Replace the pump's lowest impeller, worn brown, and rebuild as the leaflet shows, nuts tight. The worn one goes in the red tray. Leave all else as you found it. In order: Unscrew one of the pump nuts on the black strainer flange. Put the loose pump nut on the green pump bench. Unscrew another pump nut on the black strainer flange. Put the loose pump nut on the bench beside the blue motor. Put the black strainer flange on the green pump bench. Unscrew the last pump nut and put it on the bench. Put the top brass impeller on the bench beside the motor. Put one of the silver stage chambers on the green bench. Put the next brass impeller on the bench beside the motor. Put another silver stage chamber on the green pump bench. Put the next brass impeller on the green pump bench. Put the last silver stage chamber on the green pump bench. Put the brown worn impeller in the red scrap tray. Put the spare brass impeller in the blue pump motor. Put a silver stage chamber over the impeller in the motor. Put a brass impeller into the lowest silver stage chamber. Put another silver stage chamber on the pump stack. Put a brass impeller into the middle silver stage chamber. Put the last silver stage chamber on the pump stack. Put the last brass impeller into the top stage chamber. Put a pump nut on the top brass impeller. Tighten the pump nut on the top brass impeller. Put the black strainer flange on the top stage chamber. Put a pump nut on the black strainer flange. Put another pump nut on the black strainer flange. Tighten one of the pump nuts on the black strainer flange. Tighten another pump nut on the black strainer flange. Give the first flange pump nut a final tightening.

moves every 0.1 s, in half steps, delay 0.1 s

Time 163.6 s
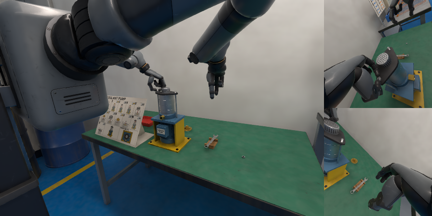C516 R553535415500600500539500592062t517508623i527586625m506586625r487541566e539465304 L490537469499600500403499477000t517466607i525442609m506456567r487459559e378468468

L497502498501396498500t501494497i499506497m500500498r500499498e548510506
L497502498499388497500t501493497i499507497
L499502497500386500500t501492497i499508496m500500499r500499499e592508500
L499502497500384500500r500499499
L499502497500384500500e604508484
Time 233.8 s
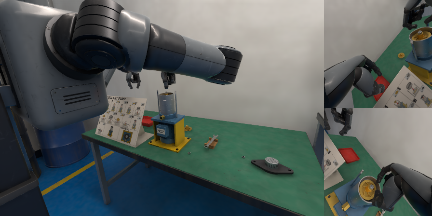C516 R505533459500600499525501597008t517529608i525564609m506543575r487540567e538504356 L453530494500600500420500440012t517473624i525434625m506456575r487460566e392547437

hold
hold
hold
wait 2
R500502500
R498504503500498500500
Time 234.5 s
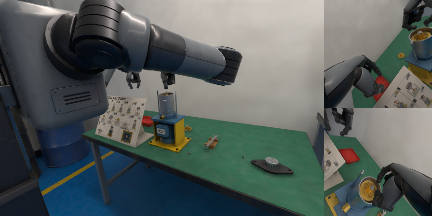C516 R505533459500600500525500597008t517529608i525564609m506543575r487540567e538504356 L453530493500600500420500440012t517473624i525434625m506456575r487460566e392547437

R497508505
R496508507
R497510505500498500500
R497510505
R496510502
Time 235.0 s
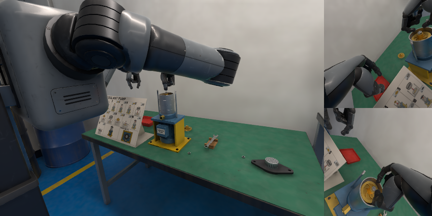C516 R504535461500600500524500597008t517529608i525564609m506543575r487540567e538505357 L453530493500600500420500440012t517473624i525434625m506456575r487460566e392547437

R497510501
R500512500
R501510498
R500510500
R500508500
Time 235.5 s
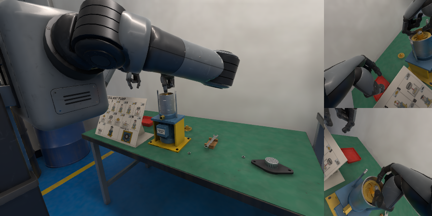C516 R504538461500600500523500597008t517529608i525564609m506543575r487540567e537506357 L453530493500600500420500440012t517473624i525434625m506456575r487460566e392547437

R500508500
hold
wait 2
Rt500501500i500499500
Rt500504499i500497499m500500499r500500499
Rt500504500i500496500m500501500
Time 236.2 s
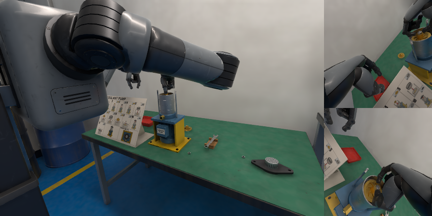C516 R504539461500600500523500597008t517529608i525563609m506543575r487540567e537507356 L453530493500600500420500440012t517473624i525434625m506456575r487460566e392547437

R500500500500498500500t500504500i500495500
R500500500500496500500t500498500i500496500m500500501
Ri500495500r500500501
R502500501500496500500i500495500
Rt500499500i500499500
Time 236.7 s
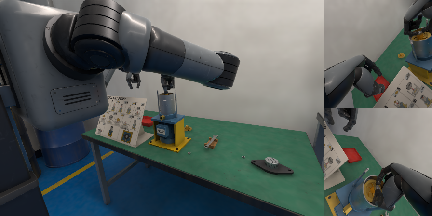C516 R504539461500600500521500598004t517530607i525557609m506544575r487540567e537507356 L453530493500600500420500440012t517473624i525434625m506456575r487460566e392547437

R500500500500498500500t500503499i500499498m500500499r500500499
R499500497500496500500t501506498i500497497m500500497r500500497
R498500499500480500500t501507498i500495497
R499500502500440500500t501506498i500494497m500500497r500500497
R499500502500406500500m500500497r500500497
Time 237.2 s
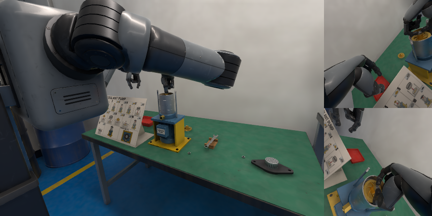C516 R504539461500600499508501600001t517532607i525556608m506544573r487540564e538506355 L453530493500600500420500440012t517473624i525434625m506456575r487460566e392547437

R499500502499394502500t501507498i499493497m500500497r500500497
R499500502499394502500m500500497r500500497
R499500502499392502500m500500497r500500497
R497500501501404503500m500500497
R499500502501442503500m500500497r500501497
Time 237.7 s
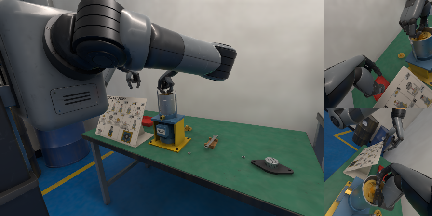C516 R503539462501600500422501563001t517533607i525556609m506544568r487540560e537501361 L453530493500600501420500440012t517473624i525434625m506456575r487460566e392547437

hold
Rm500500497
Rm500501498r500501499
hold
hold
R502502501500498500500t501504498i500495497
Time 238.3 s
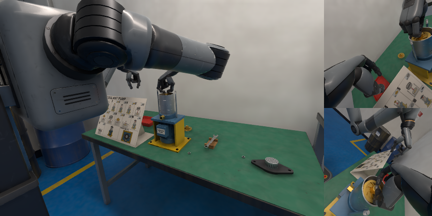C516 R503539462500600500413500549001t517533607i525556609m506545564r487542557e534501366 L453530493500600500420500440012t517473624i525434625m506456575r487460566e392547437

Rt500501500i500499500
R503502499t500499500i500501500
Rt500498500i500502500
Rt500497500i500503500
hold
Rt500499500
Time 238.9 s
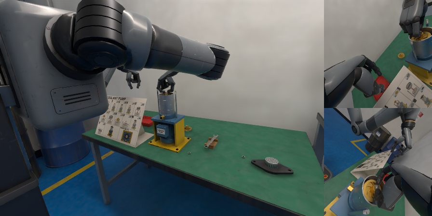C516 R503539462500600500413500549004t517531607i525558609m506545564r487542557e534501366 L453530493500600500420500440012t517473624i525434625m506456575r487460566e392547437

Rt500501500
R500500500500514500500t500501500
R503500499501556498500i500501500m500499501r500499501
R504502498499592497500i500502500m500499505r500499505
R503500495500604500500m500500506
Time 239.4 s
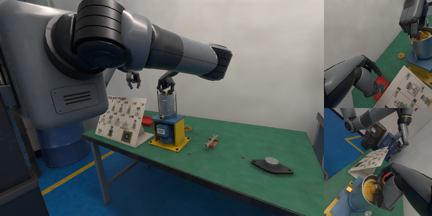C516 R503539462501600500423501564005t517531607i525559609m506545564r487542557e536501362 L453530494500600500420500440012t517473624i525434625m506456575r487460566e392547437

R500498496503604499500m500500506r500499505e511516462
R499500497503606499500
R499502497503610499500r500500502
R499500497501614498500m500500502r500500503
R499498497501618498500t500501500i500499500m500500504r500500504
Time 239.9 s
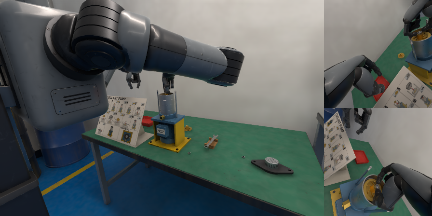C516 R504539461500600499511501599005t517531607i525561609m506544571r487540563e538505355 L453530493500600500420500440012t517473624i525434625m506456575r487460566e393547437

R498496499502620497500t500505500i500495500
R497498498500618496500
R497498498500588496500t500499500i499495500
R497500501
Rt501502499i500497498m500500499r500500499
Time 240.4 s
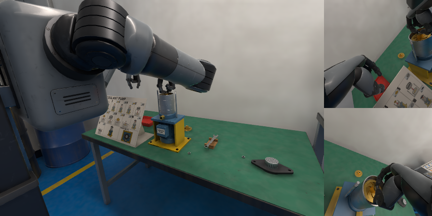C516 R503539460499600501590500543001t516533608i525557610m506544575r487540567e526511372 L453530493500600500420500440012t517473624i525434625m506456575r487460566e392547437

R501500498498498499500t501504498i500497497m500500497r500500497
Rt501506498i500496497
Rt501504499i500497499m500500497r500500497
Rm500500497r500500497
Rm500500497r500500497
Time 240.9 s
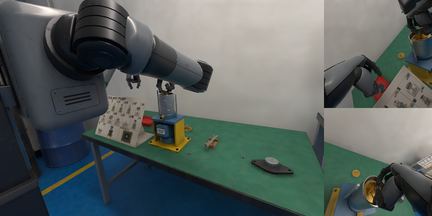C516 R504539460500600500591500541001t517532607i525556609m506544572r487540564e525511373 L453530493500600500420500440012t517473624i525434625m506456575r487460566e392547437

Ri500496498m500500497r500500497
R500502500499470502500e521492478
R500502500499426502500m500500497r500501498
R503502499499396502500
R502504501499384502500e550480423
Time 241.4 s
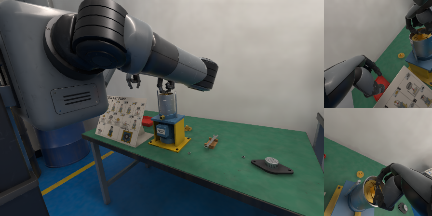C516 R503539460500600500578500563001t517533607i525556609m506544568r487541560e530509368 L453530494500600500420500440012t517473624i525434625m506456575r487460566e392547437

R502504501499382502500t500504499
R500504500499386502500m500500501
R499504502501390503500r500500501e519468477
R499504502501392503500t500503499m500500502
R501502503499396502500
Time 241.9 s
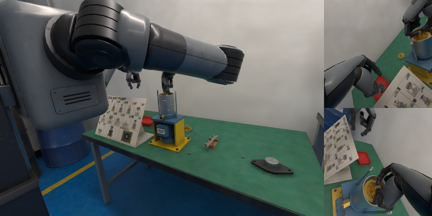C516 R503539461501600499483501598001t517533607i525557609m506544567r487541559e539502354 L453530493500600500420500440012t517473624i525434625m506456575r487460566e392547437

R499502502499398502500r500500501
R499502502501400503500i500496498
R499502502501432503500t500501500i500499500
R500502500499478502500t500499500i500501500r500500499
R503502499498534499500t500499500i500502500
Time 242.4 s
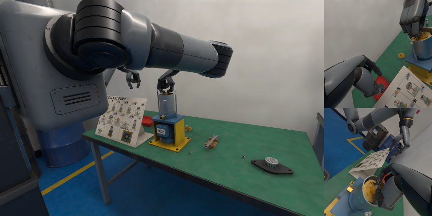C516 R503539462500600501414500551001t517533607i525557609m506544568r487541561e535499364 L453530493500600501420500440012t517473624i525434625m506456575r487460566e392547437

R506504499498578499500t500498500i500503500
R504502498500598500500t500498500
R500502496502600501500t500499500e507538458
R499500497503600499500e491560480
R501500498501608498500t500501500
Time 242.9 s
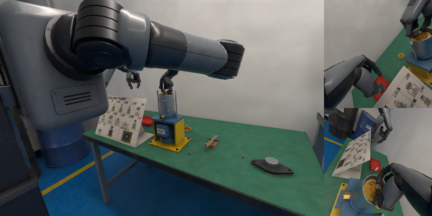C516 R504539461500600499462501592004t517531607i525560609m506544568r487541560e539502355 L453529493500600500420500440012t517473624i525434625m506456575r487460566e393547437

R501500498501614498500
R499500497501616498500i500502500m500500501r500500501
R498498496502618497500t501503501i500496500m500500507r500499507e462512566
R499498497500620496500t500505501i499495500
R498498499499608497500t501500500
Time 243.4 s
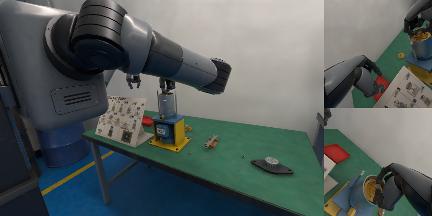C516 R504539460499600500561501579003t517532607i525560609m506544570r487541562e533511363 L453529493500600500420500440012t517473624i525434625m506456575r487460566e392547437

R497498498499564497500t501502498i500499498m500500501
R498500499t502505497i500497497m500500497r500500498
Rt501507497i499494496r500500497
R501500498498486499500t501504499i500496498m500500497e511490493
R503500499498444499500i500497498m500500497r500500497
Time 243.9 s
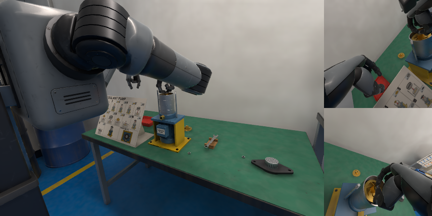C516 R503539460500600500592500540001t517534607i525558609m506544573r487540565e524513373 L453530494500600500420500440012t517473624i525434625m506456575r487460566e392547437

R503502502499404502500t500502499m500500497r500500497
R503504502499386502500t500503498m500500497
R503504502499384502500t501504498i500496498m500500497r500500497e546478429
R503502502499384502500t501505498m500500497
R501502503499386502500t501506498i500495498m500500497r500501497
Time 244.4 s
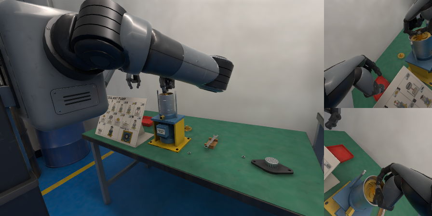C516 R503539461500600499533501594001t517534606i525558608m506544568r487540561e536508358 L453530493500600500420500440012t517473624i525434625m506456575r487460566e392547437

R501502503501390503500i500494497m500500497
R501502503501394503500t501507498r500501498
R500502504499394502500m500501498r500501499
R498500503499392502500r500501499
R498500503501418503500t500503499i500497499
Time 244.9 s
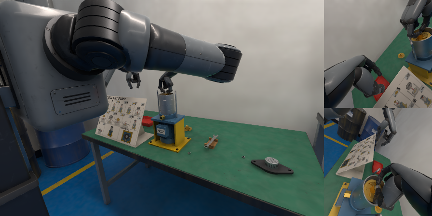C516 R503539461501600499437501577000t517534607i525558608m506544564r487542557e538502358 L453529493500600501420500440012t517473624i525434625m506456575r487460566e393547437

R498500503501462503500t500500499i500500499m500499501r500499501
R502502501500518500500t500499500i500501500r500499501
R503504499500570500500t500498500i500502500
R502502497500598500500
R501500494500604500500e515518453
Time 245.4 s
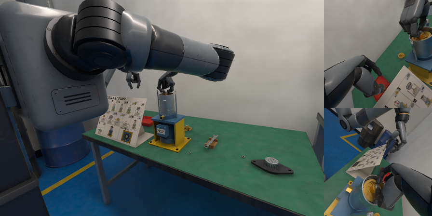C516 R503539462501600500428501569002t517533607i525559608m506544565r487541558e537502360 L453530494500600500420500440012t517473624i525434625m506456575r487460566e393547437

R500500496503606499500i500501500
R501502498503608499500
R501502498501612498500
R499500497501616498500m500500501
R499498497501620498500t500503501i500498501m500500510r500499509
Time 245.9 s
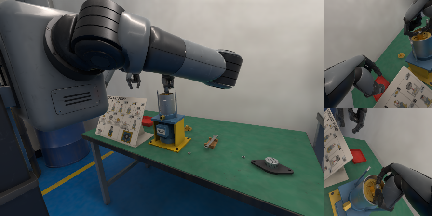C516 R504539460499600499519501598004t517532607i525560608m506544565r487541558e537507356 L453530493500600500420500440012t517473624i525434625m506456575r487460566e393547437

R498498499502620497500t500505501i500496501m500500510
R497496498500612496500t500500501i500495500
R497498498499570497500i500495500
Rt501502498i500498498
R498500499498504499500t501505497i500497497m500500498r500500498
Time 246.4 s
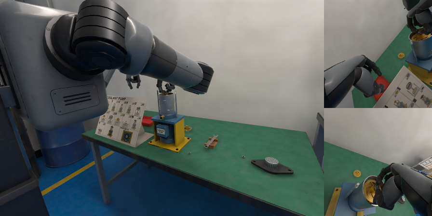C516 R503539460499600501591500540001t517533608i525557610m506544575r487540567e525512373 L453530494500600500420500440012t517473624i525434625m506456575r487460566e393547437

R499500497t501506497i500497497m500500497r500500497
R501500498498492499500t501505499i500496498
R502502501498450499500m500500497r500500497e534486464
R503502502499408502500t500504499m500500497r500500497
R503504502499386502500m500500497
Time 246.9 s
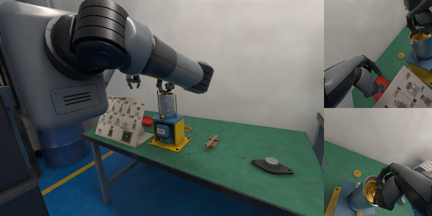C516 R503539460500600500585500553000t517534607i525557609m506544571r487540563e527511370 L453530494500600500420500440012t517473624i525434625m506456575r487460566e392547437

R503504502499382502500m500500497r500500497
R503504502499384502500m500500497r500501498e537476440
R501504503499386502500
R501504503501390503500m500501500r500501500
R501504503501394503500m500500501r500500501
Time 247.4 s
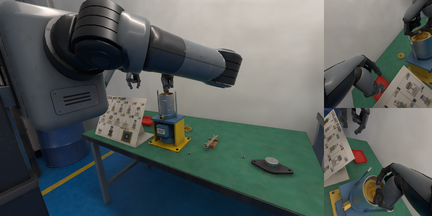C516 R503538461501600499494501600000t516534607i525557609m506544567r487541560e539505355 L453530493500600500420500440012t517473624i525434625m506456575r487460566e392547437

R501502503499396502500t501504499m500500502
R498502503499394502500
R498502503501412503500t501502499i500497499
R499502502501452503500t500501500i500499500m500500499
R502502501500504500500t500499500i500501500
